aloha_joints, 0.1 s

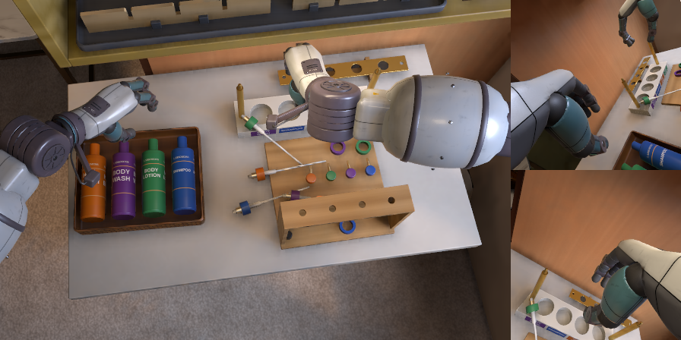R joints 118 41 -98 115 43 -74 83, 764 -71 281, 21 0 -98, 98 0 21, 50, tips 21 23 153, 30 93 155, 6 93 154. L joints 99 70 -78 109 90 -35 -6, 737 264 266, 23 -21 -95, -70 64 -31, 49, tips 21 -23 153, 30 -93 155, 6 -93 155. Torso joints 481. Base. Camera 263 77 1195, 33 -4 -94, -13 -99 0
[1.721, 1.220, -1.368, 1.907, 1.565, -0.611, -0.103, 0.42, 0.021, -0.023, 0.153, 0.030, -0.093, 0.155, 0.006, -0.093, 0.155, 2.063, 0.722, -1.712, 2.002, 0.746, -1.283, 1.452, 0.42, 0.021, 0.023, 0.153, 0.030, 0.093, 0.155, 0.006, 0.093, 0.154, 0.481, 0.000, 0.000, 0.000]

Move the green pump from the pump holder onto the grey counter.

[1.722, 1.221, -1.367, 1.908, 1.565, -0.612, -0.102, 0.45, 0.021, -0.017, 0.154, 0.029, -0.101, 0.156, 0.006, -0.086, 0.151, 2.064, 0.723, -1.711, 2.003, 0.747, -1.284, 1.451, 0.42, 0.021, 0.022, 0.153, 0.030, 0.093, 0.155, 0.006, 0.092, 0.154, 0.481, 0.000, 0.000, 0.000]
